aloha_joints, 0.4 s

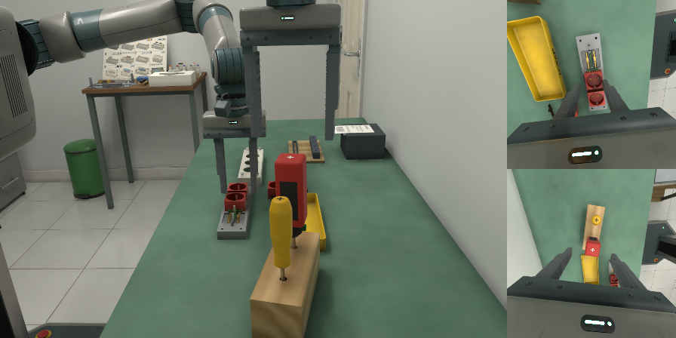R joints 118 29 -116 72 -64 87 -41, 715 -240 268, 0 0 -100, -98 21 0, 94. L joints 101 15 -111 94 100 -71 165, 605 14 65, 0 -1 -100, -100 0 0, 54. Torso joints 646. Base. Camera 697 -825 443, -6 93 -37, 100 5 -4
[1.762, 0.257, -1.943, 1.636, 1.739, -1.233, 2.885, 0.43, 2.058, 0.498, -2.020, 1.251, -1.112, 1.522, -0.709, 0.74, 0.646, 0.000, 0.000, 0.000]

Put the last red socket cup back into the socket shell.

[1.754, 0.331, -1.924, 1.474, 1.772, -1.300, 2.653, 0.47, 2.057, 0.498, -2.020, 1.251, -1.112, 1.522, -0.709, 0.74, 0.646, 0.000, 0.000, 0.000]
